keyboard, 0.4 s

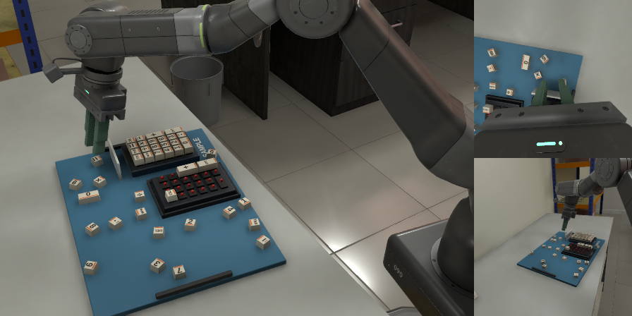R -266 610 855, -21 97 -15, -60 0 80, 23. Base. Camera 685, 0 60 80, 100 1 0

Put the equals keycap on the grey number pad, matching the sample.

> a4 w5
